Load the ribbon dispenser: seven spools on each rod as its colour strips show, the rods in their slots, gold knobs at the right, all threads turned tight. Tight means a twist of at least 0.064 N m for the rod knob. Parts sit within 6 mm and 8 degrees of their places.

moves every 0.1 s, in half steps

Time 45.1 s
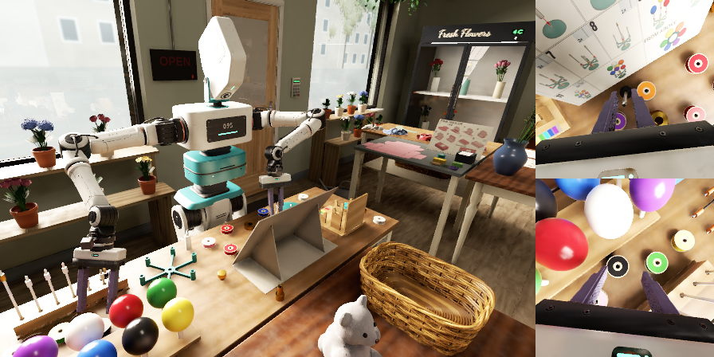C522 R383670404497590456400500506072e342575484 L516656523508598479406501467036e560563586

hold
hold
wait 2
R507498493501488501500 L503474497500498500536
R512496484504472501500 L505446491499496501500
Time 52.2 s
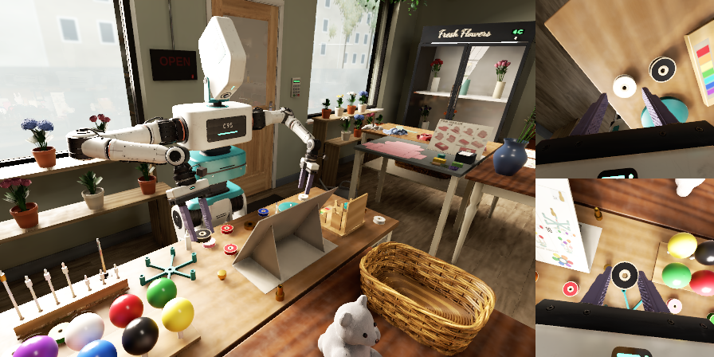C522 R455633448529592474434500425054e359567470 L557671619486599495532500405072e529578682

R584474556501488499500
R584490562501488499500
R585502567501488499500
R581506572500488500500e592484475
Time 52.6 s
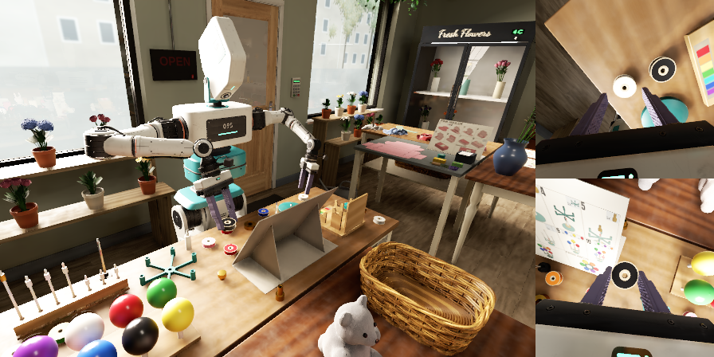C522 R474631462531592477441500419054e377564462 L557671619486599495533500405072e529578683

R575506575500488500500e594484482
R571506579501488499500e589488488
R567508584501488499500e589492493
R562508587501486499500
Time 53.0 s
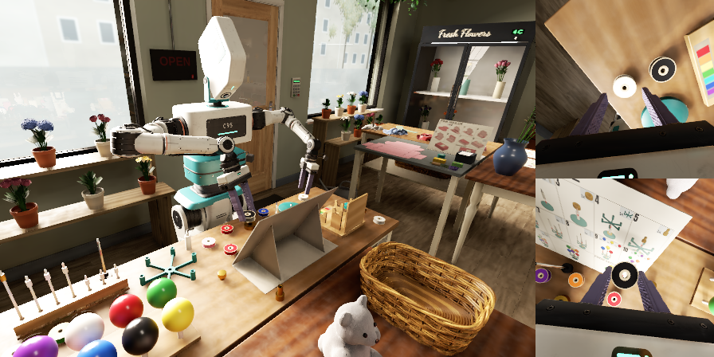C522 R489633480533592480449500414054e398561459 L557671619486599495532500405072e529578682

R559506590501484499500
R556506590501484499500
R555508592500484500500
R555510592500482500500
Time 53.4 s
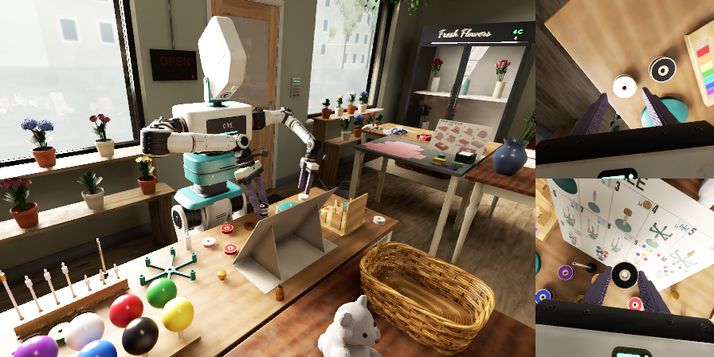C522 R502635500535592484460500408054e419561462 L557671619486599495533500405072e529578682

R556508593501482499500
R555508592501482499500e584502535
R550508588501484499500e579500541 Le497504500
R541508571501488499500
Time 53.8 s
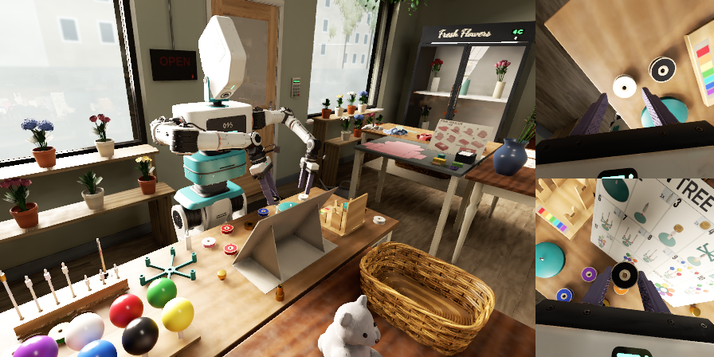C522 R513637519537592489471500404054e438561470 L557671619486599495533500405072e529578682

R528506549501490499500
R516500525
R505500507
hold
